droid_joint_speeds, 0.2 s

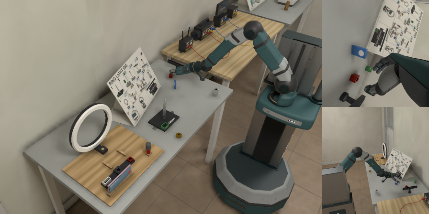R joints 85 38 111 -33 -70, 92 -653 86, -51 -68 -53, 81 -59 -2, 51, tips 15 14 125, 21 79 125, 4 80 125. Torso joints 519. Base. Camera 1492 142 1148, -64 -41 -65, -57 82 3

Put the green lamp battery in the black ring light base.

[0.12, 0.43, -0.81, 0.36, -0.08, 0.47, 0.000, 0.000, 0.000, 0.000, 0.000, 0.000, 0.000, 0.000, 0.000, 0.000, 0.000, 0.000, 0.00]
